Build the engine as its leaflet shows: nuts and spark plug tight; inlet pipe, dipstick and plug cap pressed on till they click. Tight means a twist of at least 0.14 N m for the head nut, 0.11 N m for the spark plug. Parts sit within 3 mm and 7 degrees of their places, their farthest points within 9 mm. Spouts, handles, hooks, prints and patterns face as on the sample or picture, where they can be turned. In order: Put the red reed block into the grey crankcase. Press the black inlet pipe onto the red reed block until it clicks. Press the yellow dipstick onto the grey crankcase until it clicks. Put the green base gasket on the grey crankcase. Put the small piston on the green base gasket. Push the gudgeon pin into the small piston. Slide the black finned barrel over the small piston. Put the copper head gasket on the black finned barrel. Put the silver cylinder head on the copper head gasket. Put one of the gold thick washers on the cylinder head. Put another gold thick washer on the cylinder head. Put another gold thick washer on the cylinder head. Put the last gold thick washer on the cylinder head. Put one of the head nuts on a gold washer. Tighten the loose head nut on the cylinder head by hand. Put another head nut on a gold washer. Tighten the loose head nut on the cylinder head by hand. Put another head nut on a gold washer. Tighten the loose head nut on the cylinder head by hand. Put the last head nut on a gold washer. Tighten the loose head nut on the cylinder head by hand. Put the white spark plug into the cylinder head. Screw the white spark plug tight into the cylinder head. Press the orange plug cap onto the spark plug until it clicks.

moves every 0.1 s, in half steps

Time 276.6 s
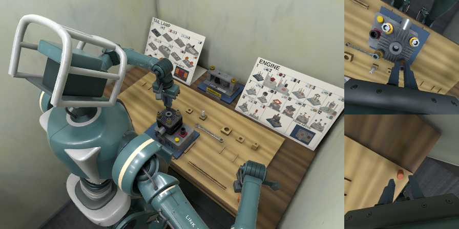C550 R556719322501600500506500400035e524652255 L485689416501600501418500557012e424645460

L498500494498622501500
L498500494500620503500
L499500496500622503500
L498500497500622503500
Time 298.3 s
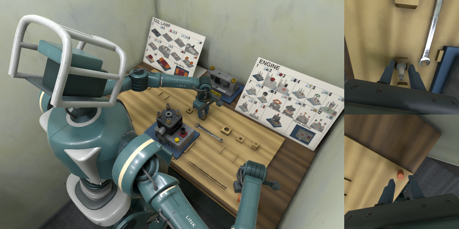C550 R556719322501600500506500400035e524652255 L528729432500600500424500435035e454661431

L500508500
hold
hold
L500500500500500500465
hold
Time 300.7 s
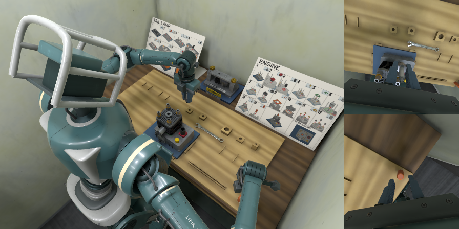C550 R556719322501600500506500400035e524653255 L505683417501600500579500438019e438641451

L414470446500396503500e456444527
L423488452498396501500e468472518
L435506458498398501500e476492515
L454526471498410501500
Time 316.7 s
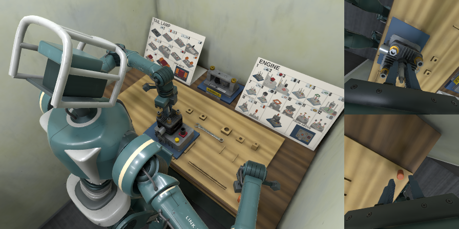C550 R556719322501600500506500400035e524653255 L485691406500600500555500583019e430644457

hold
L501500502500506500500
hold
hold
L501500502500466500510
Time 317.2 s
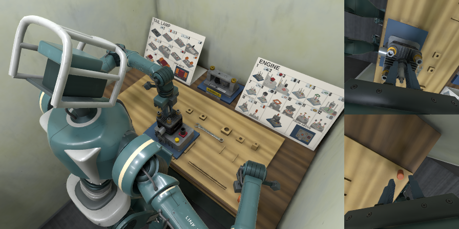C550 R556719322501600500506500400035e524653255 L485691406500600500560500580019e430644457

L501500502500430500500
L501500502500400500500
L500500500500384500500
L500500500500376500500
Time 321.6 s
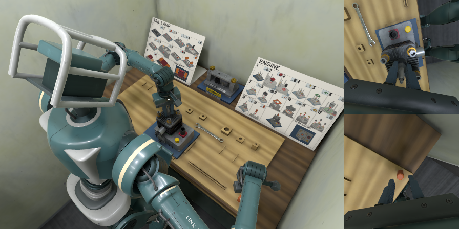C550 R556719322501600500506500400035e524652255 L486691405500600500403500474019e430642457

L497500507500620500500
L497500507500620500500
L499500506500622500500
L499500506500622500500
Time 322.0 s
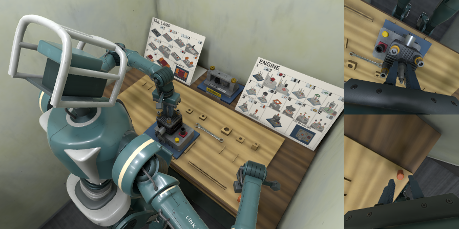C550 R556719322501600500506500400035e524652255 L485691405500600500417500556019e430643457

L500500507500622500500
L502500506500622500500
L501500504500620500500
L501500504500622500500
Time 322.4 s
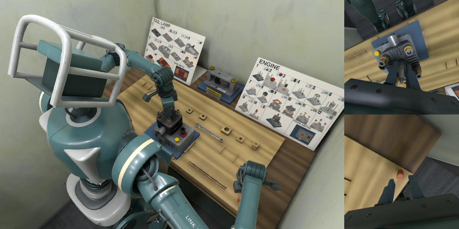C550 R556719322501600500506500400035e524652255 L485691405500600500488500599019e430644457

L501500504500622500500
L502500503500614500500
L501500502500574500500
L501500502500530500500
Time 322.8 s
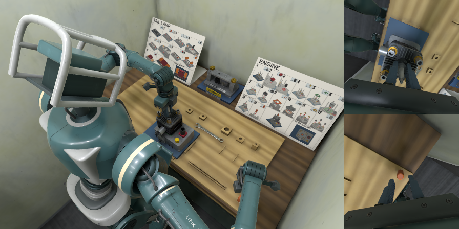C550 R556719322501600500506500400035e524652255 L485691406500600500558500581019e430644457

L501500502500506500500
hold
L501500502500496500510
L501500502500466500500
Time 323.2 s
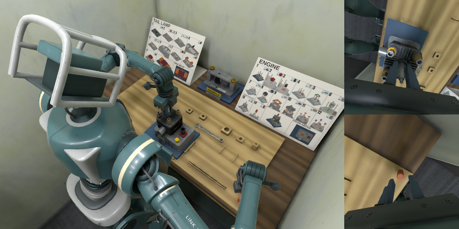C550 R556719322501600500506500400035e524652255 L485691406500600500560500580021e430644457

L501500502500432500500
L500500500500402500500
L499500498500384500500
L499500498500376500500
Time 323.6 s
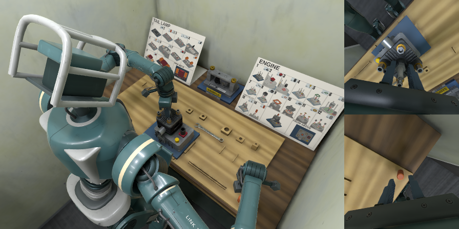C550 R556719322501600500506500400035e524652255 L485691406500600500501500600029e430644457

L500500500500374500500
L500500500500374500500
L500500500500374500500
L500500500500374500500
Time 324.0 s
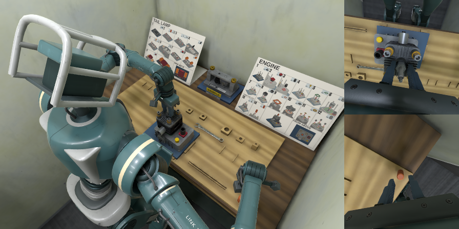C550 R556719322501600500506500400035e524652255 L485691406500600500423500563029e430644457

L500500500500374500500
L500500500500376500500e501492502
L500500500500374500500
L500500500502374499500
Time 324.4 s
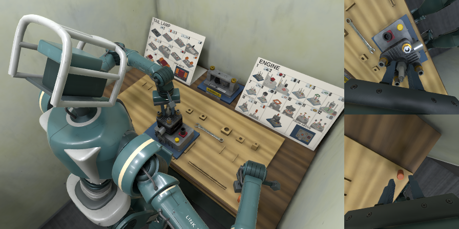C550 R556719322501600500506500400035e524652255 L485691406500600500402500480029e430643457

L500500500500374500500
L500500500500374500500
L500500500500374500500
L500500500501374502500
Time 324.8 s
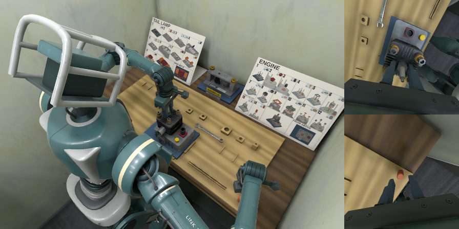C550 R556719322501600500506500400035e524652255 L485691406500600500456500410029e430642457

L500500500500374500500
L500500500500374500500
L500500500500374500500
L500500500500374500500
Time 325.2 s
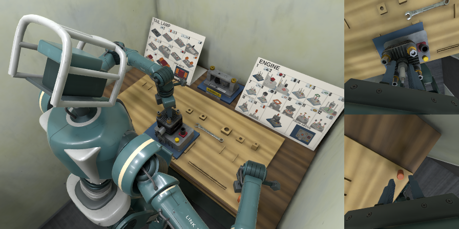C550 R556719322501600500506500400035e524652255 L485691406500600500542500409029e430642457

L500500500502374499500
L500500500501374502500
L500500500500382500500
L500500500500424500500
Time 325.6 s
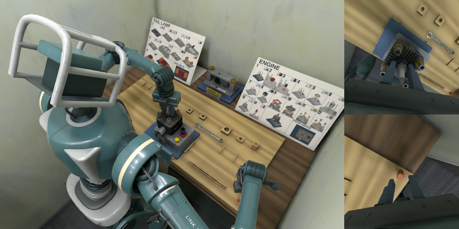C550 R556719322501600500506500400035e524652255 L485691406500600500597500474029e430641457

hold
L500500500500494500500
hold
hold
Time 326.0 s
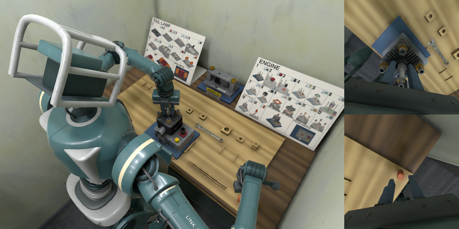C550 R556719322501600500506500400035e524652255 L485691406500600500599500488029e430641457

L500500500500502500471
hold
hold
hold
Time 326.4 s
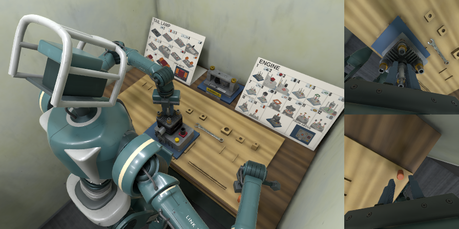C550 R556719322501600500506500400035e524652255 L486691406501600500599499487019e430641457

hold
hold
L498500501501548502500
L498500501501598502500
L498500501500624500500
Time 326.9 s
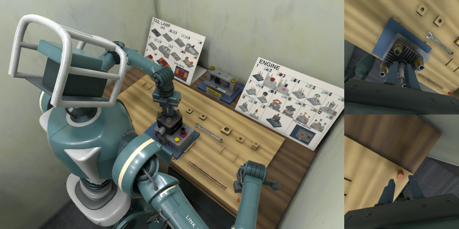C550 R556719322501600500506500400035e524652255 L486691406501600500590499456019e430641457

L497500500501626502500
L496500501501628502500
L496500501500628500500
L497500502501626502500
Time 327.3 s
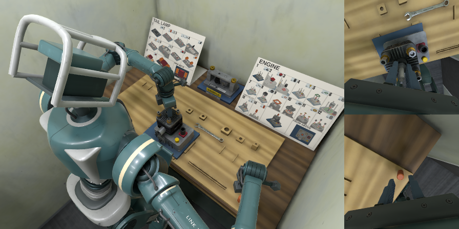C550 R556719322501600500506500400035e524652255 L486691406501600500522500402019e430642457

L497500502501626502500
L495500504500628500500
L495500504501626502500
L496500505501626502500
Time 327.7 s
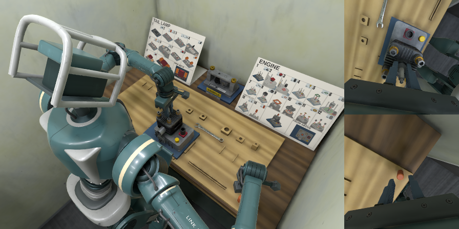C550 R556719322501600500506500400035e524652255 L486691405501600500438500421019e430643457

L496500505501628502500
L496500505501626502500
L497500507500626500500
L497500507500626500500
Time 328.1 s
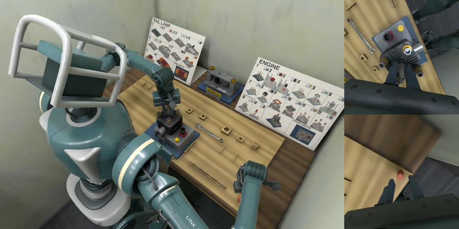C550 R556719322501600500506500400035e524652255 L486691405500600500400500499019e430643457

L497500507500626500500
L499500506500628500500
L499500506500620500500
L499500506500580500500
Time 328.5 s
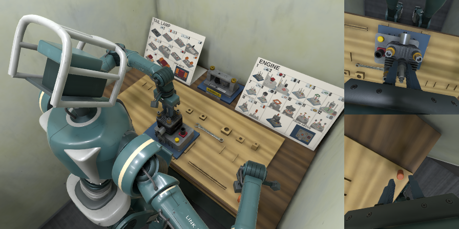C550 R556719322501600500506500400035e524652255 L486691406500600499433501575021e430644457

hold
L497500502503512500500
hold
R500502500 L497500502501506502510
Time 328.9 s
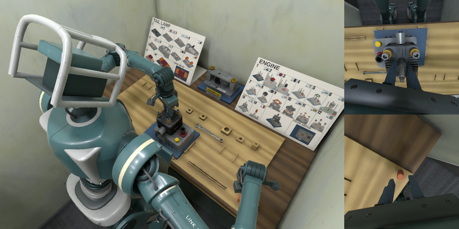C550 R556719322501600500506500400035e524652255 L486691406501600500445500583022e430644457

R500514503 L497500502501504502508
R498526504500498500500
R498532501e513484508
R500534500e514482509 L502498499500502500500e500492500
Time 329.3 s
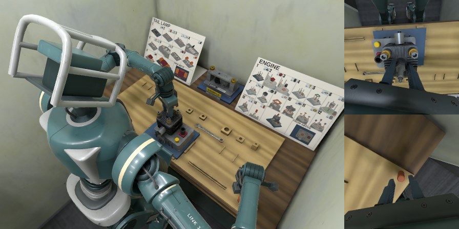C550 R556723323501600501507500400035e526650256 L485691406500600500446500584030e430644457

R500532500e514484509 L500486500
R500526500e510488507 L500468500
R500516500 L500450500
L502440499
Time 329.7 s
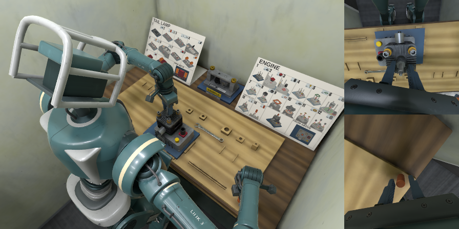C550 R556729323501600500507500400035e528648258 L485685406500600500447500585030e430640457

L500446500
L498458501e498462497
L492466513e482458506
L486470532e468466513
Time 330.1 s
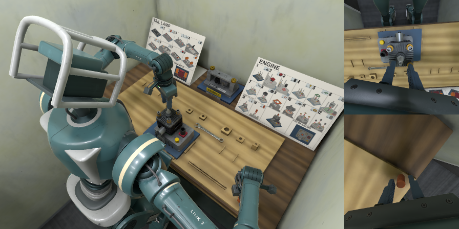C550 R556729323501600501507501400035e528648258 L485676407500600500447500585030e429632457

L471486563
L458508589
L453522606
L451530607
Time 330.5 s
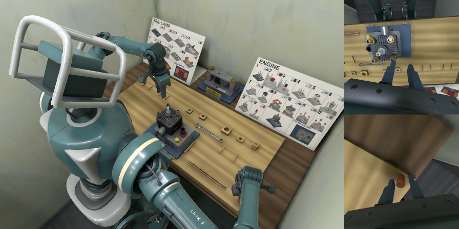C550 R556729323501600501507501400035e528648258 L478676423500600500447500585030e415633463

L451532607500500500500
L451532607
L453534606
L453536606
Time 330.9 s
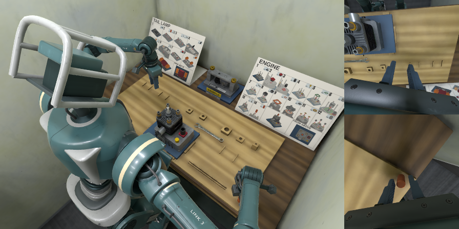C550 R556729323501600501507501400035e528648258 L468683446500600500447500585030e396639468

L455536599e432512502
L460538588
L472540564
L484538539
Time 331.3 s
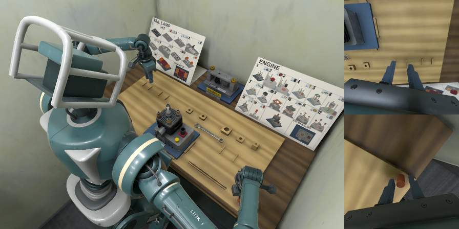C550 R556729323501600501507501400035e528648258 L460691464500600500447500585030e384642468

L493524517
hold
hold
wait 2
R500500500500500500465
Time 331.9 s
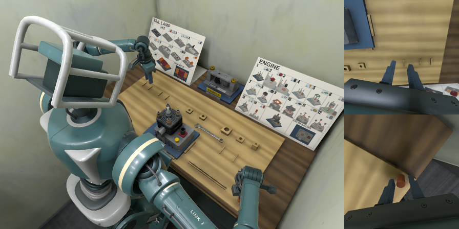C550 R556729323501600501507501400035e528648258 L459694466500600500447500585030e383644468

hold
hold
hold
hold
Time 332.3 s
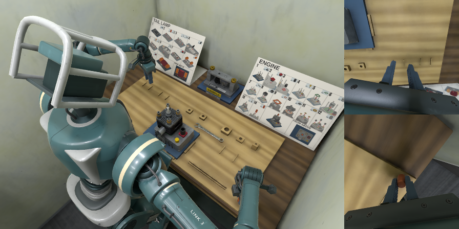C550 R556729323501600501507501400018e528648258 L459694466500600500447500585030e383644468

hold
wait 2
R498476501500498500500
R493452507501492502500
R473432532501480502500
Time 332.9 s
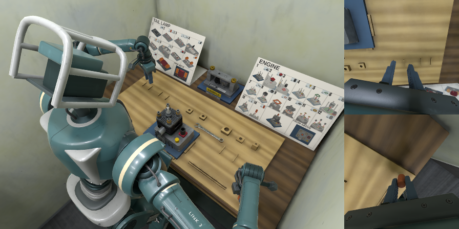C550 R555722324500600501511501401018e527648257 L459694466500600500447500585030e383644468

R451426558500468500500
R437430577500462500500 L500502500
R429438586500462500500
R427444587500462500500
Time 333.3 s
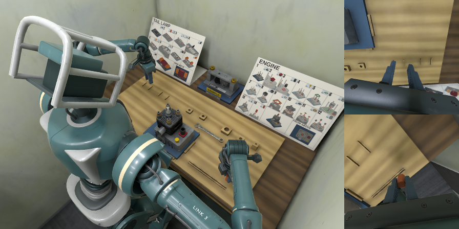C550 R542708340501600501536501407018e533646263 L459694466500600500447500585030e383644468

R426444588500462500500
R426444586500464503500e562462596
R426446586501466502500e557452609
R429446586500464500500e550444617
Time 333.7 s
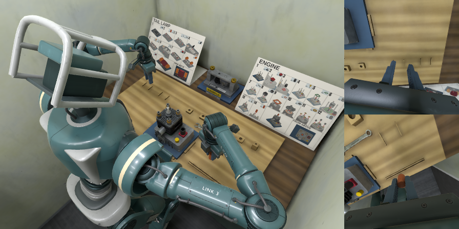C550 R526697358501600501559500419018e547638282 L459694466500600500447500585030e383643468

R427446587500464500500e540446624
R426444588501464502500e525444630
R426446588501464502500e511444631
R427444587501464502500e495446630
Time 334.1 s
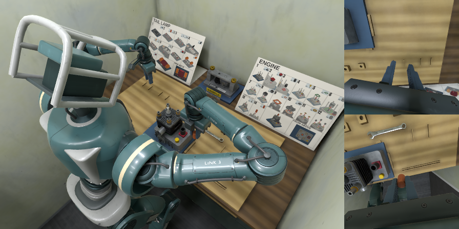C550 R511685376500600500578500438018e552626309 L459694466500600500447500585030e383643468

R426444588501464502500e484450625
R426446588500464500500
R424448587500464500500
R426452586501460502500
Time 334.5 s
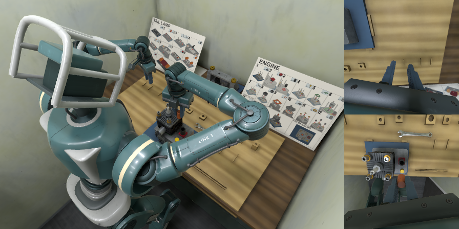C550 R495674394500600500592500460018e547617336 L459694466500600500447500585030e383644468

R430458580503456500500
R447480563502466499500
R464502543500478500500
R484510522
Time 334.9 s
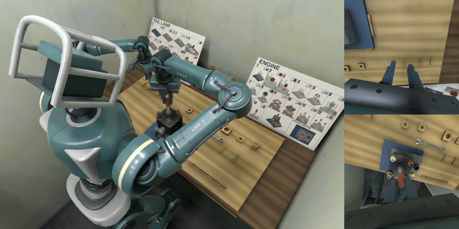C550 R485671405500600500598500481018e539614352 L459694466500600500447500585030e383644468

hold
hold
hold
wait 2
R500508500
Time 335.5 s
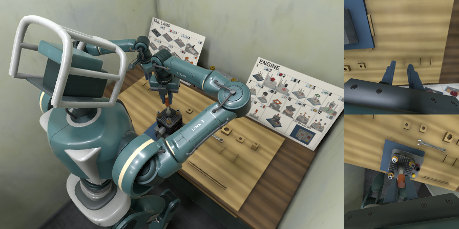C550 R485671406500600500598500481018e539615353 L459694466500600500447500585030e383644468

R500514503
R500518503
R501516502
hold
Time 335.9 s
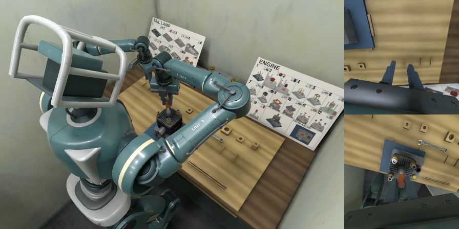C550 R485674406500600500598500481018e539616354 L459694466500600500447500585030e383644468

hold
hold
R500506500
R500514500
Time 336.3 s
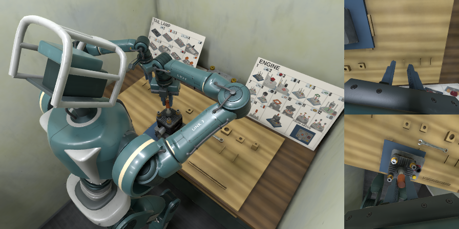C550 R485675406500600500598500481018e539617354 L459694466500600500447500585030e383644468

R500518500
R500518500e500500500
R500522500
R500516500
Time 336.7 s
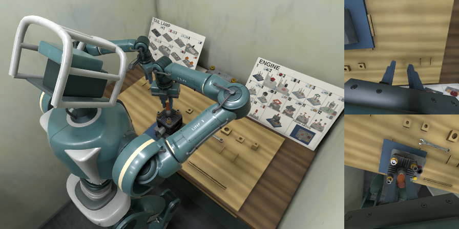C550 R485679406500600500598500481018e539617354 L459694466500600500447500585030e383644468

R500510500
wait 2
R501512502
R503518500
R503520500
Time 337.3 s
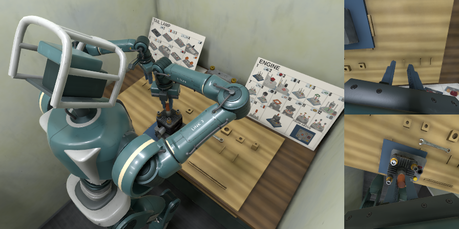C550 R484679406500600501598500481018e540618354 L459694466500600500447500585030e383644468

hold
hold
R503528500
R503534500 L501500502
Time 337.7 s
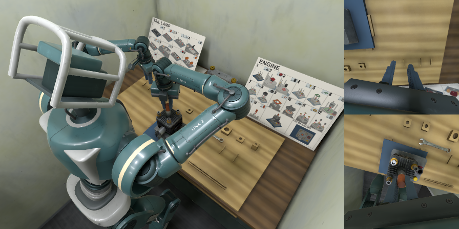C550 R484680406500600501598500481018e540618354 L458694466500600500447500585030e383644468

hold
R503534500
hold
hold
R503522500
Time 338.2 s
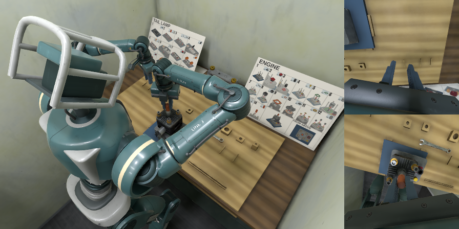C550 R484680406500600502598500481018e540618354 L458694465500600501447500585030e383644468

R503514500
R503504500
R503496500
hold
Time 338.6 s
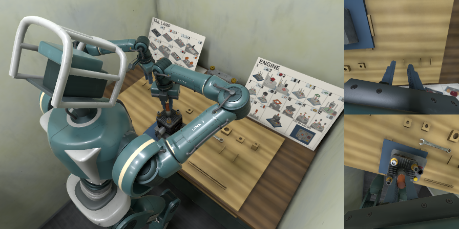C550 R484680406500600501598501481018e540618354 L459694466500600500447500585030e383644468

R503494500
hold
hold
R503494500500500500540
R503494500500500500540
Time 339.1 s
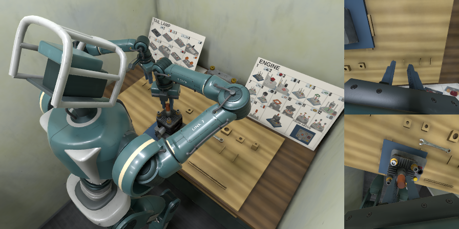C550 R485679406499600501598501481027e540618354 L459694466500600500447500585030e383644468

R500496500500500500537
hold
hold
hold
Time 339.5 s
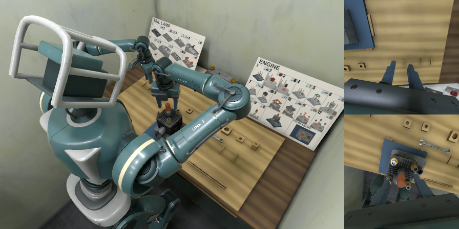C550 R485679406500600501598501481060e540618354 L459694466500600500447500585030e383644468

hold
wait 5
R500494500
R500482500
R500472500
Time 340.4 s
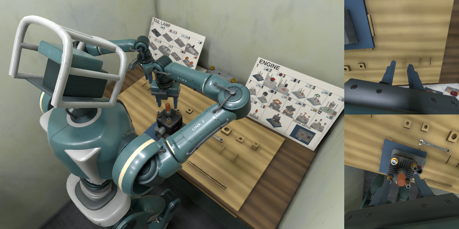C550 R485677406499600501598501481060e540617354 L459694466500600500447500585030e383644468

R502470499
R509468499
R523460494
R552458482
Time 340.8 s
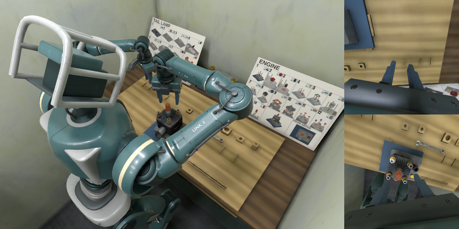C550 R488669405500600501598501481060e540615351 L459694466500600500447500585030e383644468

R585464468
R611476459
R622488457
R603504462e527520421
